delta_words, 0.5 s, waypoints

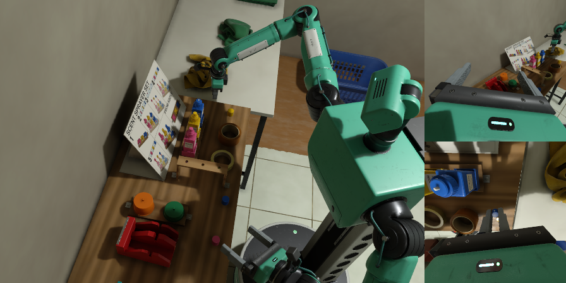R 133 1294 1259, 0 100 0, -2 0 100, 14. L 164 981 434, -72 13 69, 68 38 63, 110. Camera 1426, 7 79 61, 100 -9 0

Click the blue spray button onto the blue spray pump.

R left 17 up 29 near 16 ccw 41 close 14 L right 0
